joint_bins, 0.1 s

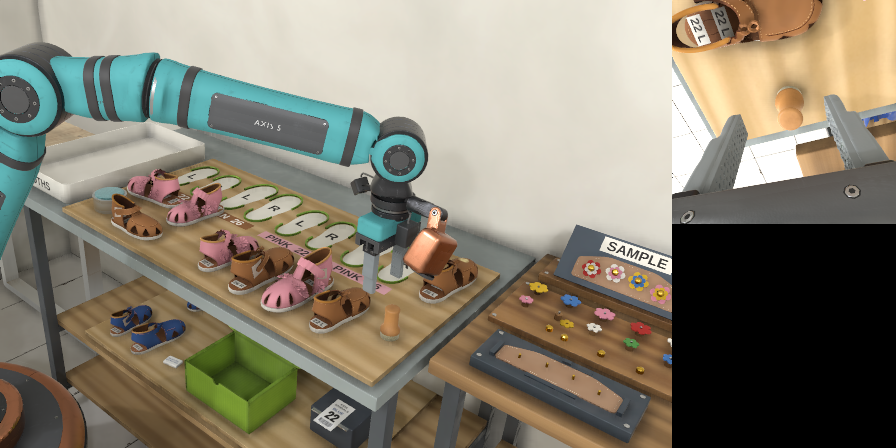R joints 49 22 77 0 80 38, 601 -613 118, 0 0 -100, 100 5 0, 62. Base. Camera -130 -1181 675, 65 61 -45, 71 -71 7

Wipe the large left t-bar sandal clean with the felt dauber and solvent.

129 129 127 128 127 127 117 128 128 128
